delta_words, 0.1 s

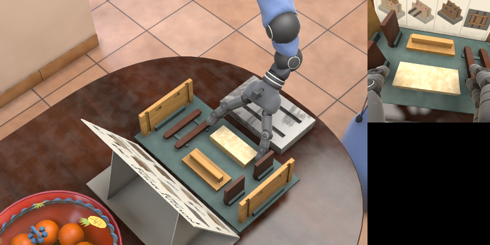R 83 1408 1030, -54 68 -50, -72 -7 69, 152, tips 0 -90 177, 15 89 178, -15 89 178. Camera 1469, -4 79 61, 100 5 0

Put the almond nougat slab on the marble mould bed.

R left 3 down 18 near 3 tipaway 0 close 1t500500500i500500500m500500500
